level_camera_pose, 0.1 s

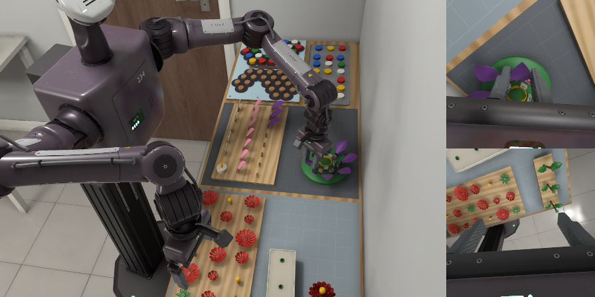R -148 813 444, 0 100 0, -40 0 -91, 110. L 171 1097 932, -7 100 -2, -62 -3 78, 30. Base. Camera 1191, -8 73 68, 99 11 0
R463703361500600500460500409110 L543774483493600498438497578030 B500500500

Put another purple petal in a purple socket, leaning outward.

L543776483494600498438497578026
